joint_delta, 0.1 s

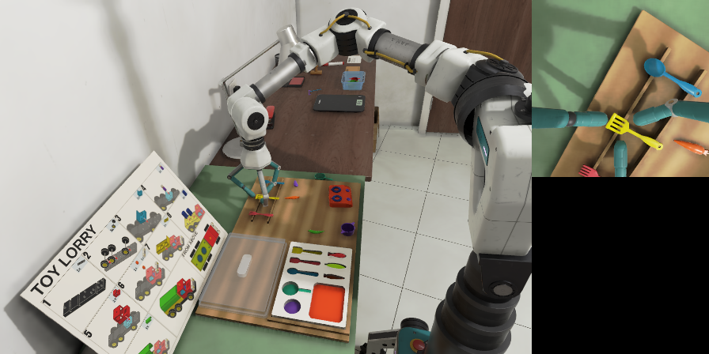R joints 112 38 -125 89 -76 66 41, 586 -171 -1, 0 0 -100, -100 -5 0, 33, tips 0 -23 167, 20 12 167, -19 11 167. Torso joints 256. Camera 255 610 699, 30 -76 -58, -95 -30 -9

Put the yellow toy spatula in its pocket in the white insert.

R500500500500500500500491t500504500i496498500m504497500
